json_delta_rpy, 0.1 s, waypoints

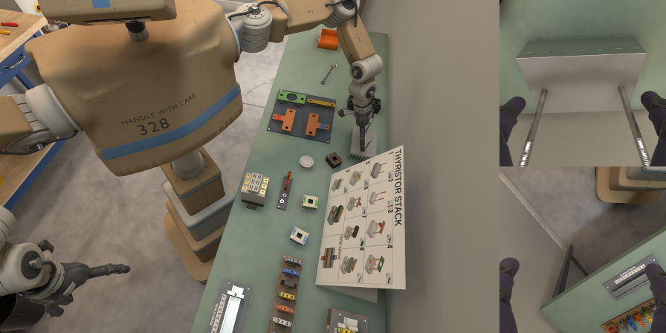R 314 -351 290, 0 0 -100, 0 100 0, 126, tips 0 -74 146, 0 74 147. L 292 639 79, 27 22 -94, -63 77 0, 120, tips 0 69 147, 0 -68 147. Base. Camera 567 -106 918, -43 29 -86, 57 82 -1

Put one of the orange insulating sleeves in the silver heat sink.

{"right": {"rotation": {"roll": 0.1, "pitch": -0.1, "yaw": 0.0}}, "left": {"position": {"x": -18.9, "y": -15.0, "z": 24.4}, "rotation": {"roll": 0.6, "pitch": -1.2, "yaw": 0.7}, "grip": 0.86, "thumb": {"thumb_x": 0.0, "thumb_y": -8.0, "thumb_z": 0.0}, "index": {"index_x": 0.0, "index_y": 8.0, "index_z": 0.0}}, "base": {"forward": 0.3, "left": -0.6, "turn_left": 0.0}}
